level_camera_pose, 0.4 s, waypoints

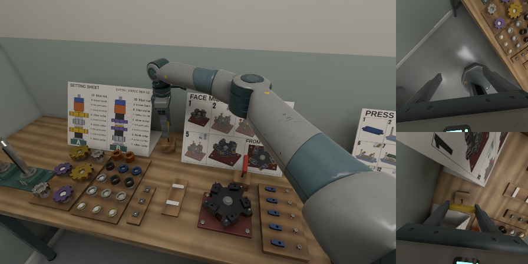R -135 479 649, 0 100 0, 1 0 -100, 77. L -501 292 63, 0 100 0, 68 0 74, 128. Base. Camera 1417, 0 61 79, 100 0 0
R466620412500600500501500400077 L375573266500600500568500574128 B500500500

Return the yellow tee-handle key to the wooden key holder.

R466621412500600500501500400067
